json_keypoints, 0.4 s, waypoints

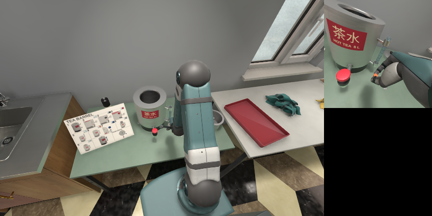R 481 -56 210, 19 27 -94, 82 -58 0, 1, tips 15 36 124, 16 58 125, 7 45 63. Base. Camera 14 148 990, 63 -21 -75, -32 -95 0
{"arm": {"points": [457.6, -87.9, 323.6, 472.0, -49.6, 210.3, 489.0, -61.6, 210.3], "thumb": [15.2, 35.6, 124.3], "index": [15.8, 57.7, 125.5], "middle": [6.7, 45.0, 62.5]}, "base": [0.0, 0.0, 0.000]}

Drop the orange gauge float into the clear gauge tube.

{"arm": {"points": [521.5, -123.1, 386.3, 537.6, -85.6, 273.0, 553.6, -97.9, 273.0], "thumb": [16.2, 44.6, 121.5], "index": [17.0, 49.1, 122.5], "middle": [6.6, 45.0, 62.4]}}
